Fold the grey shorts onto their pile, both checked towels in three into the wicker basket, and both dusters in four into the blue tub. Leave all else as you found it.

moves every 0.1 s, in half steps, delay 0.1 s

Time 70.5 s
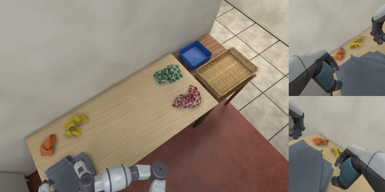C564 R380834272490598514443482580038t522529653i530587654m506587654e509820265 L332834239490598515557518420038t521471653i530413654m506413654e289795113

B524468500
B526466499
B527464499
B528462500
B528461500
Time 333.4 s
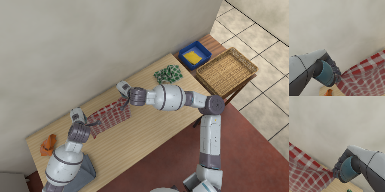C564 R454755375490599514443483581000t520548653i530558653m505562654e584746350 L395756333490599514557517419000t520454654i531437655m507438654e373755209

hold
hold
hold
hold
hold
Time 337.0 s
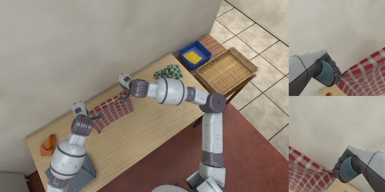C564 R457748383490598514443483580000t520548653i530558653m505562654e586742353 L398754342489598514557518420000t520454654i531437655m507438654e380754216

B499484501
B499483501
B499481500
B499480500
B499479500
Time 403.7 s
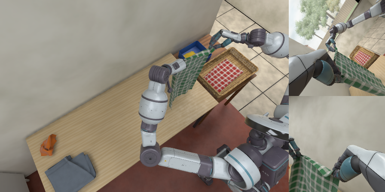C564 R596731449433573488437453562000t521548653i531562655m506559654e754753430 L535732405502587548417529452000t521454655i530436655m509437655e496762285

R505488493 L501484494
L499494496
hold
hold
hold
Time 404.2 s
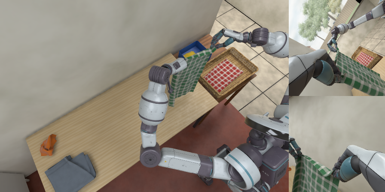C564 R597728447432573487437453562000t521548653i531562655m506559654e754752429 L536728403503586551418531452000t521454655i530436655m509437655e496761284

hold
hold
hold
hold
hold
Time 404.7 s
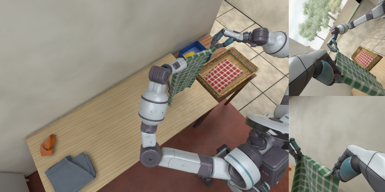C564 R597728447432572486437453562000t521548653i531562655m506559654e754752429 L536728403503586551418531452000t521454655i530436655m509437655e496761284

hold
hold
hold
hold
hold
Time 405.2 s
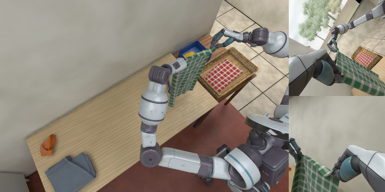C564 R597728447432572486437453562000t521548653i531562655m506559654e754752429 L536728404503586551418531452000t521454655i530436655m509437655e496761284

hold
hold
hold
hold
hold
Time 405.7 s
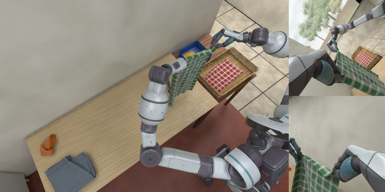C564 R597728447432572486437453562000t521548653i531562655m506559654e754752429 L536728404503586551418531452000t521454655i530436655m509437655e496761284

hold
hold
hold
hold
hold
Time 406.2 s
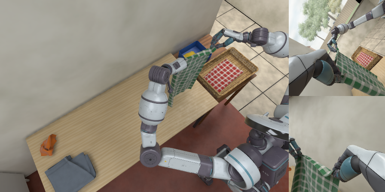C564 R597728447432573486437453562000t521548653i531562655m506559654e754752429 L536728404503586551418531452000t521454655i530436655m509437655e496761284

hold
hold
hold
hold
hold
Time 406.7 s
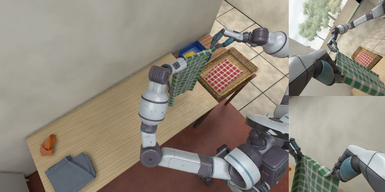C564 R597728447432572486437453562000t521548653i531562655m506559654e754752429 L536728404503586551418531452000t521454655i530436655m509437655e496761284

hold
hold
hold
hold
hold
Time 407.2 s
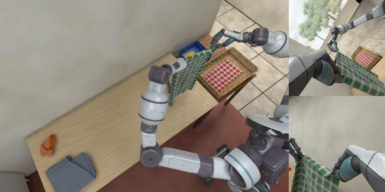C564 R597728447432572486437453562000t521548653i531562655m506559654e754752429 L536728404503586551418531452000t521454655i530436655m509437655e496761284

hold
hold
hold
hold
hold
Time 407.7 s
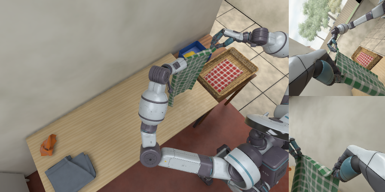C564 R597728447432572486437453562000t521548653i531562655m506559654e754752429 L536728404503586551418531452000t521454655i530436655m509437655e496761284

hold
hold
hold
hold
hold
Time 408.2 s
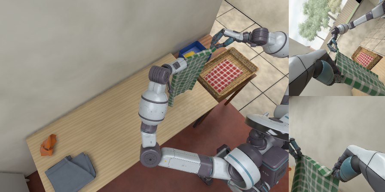C564 R597728447432572486437453562000t521548653i531562655m506559654e754752429 L536728404503586551418531452000t521454655i530436655m509437655e496761284

hold
hold
hold
hold
R503500495 L503500493498506500500
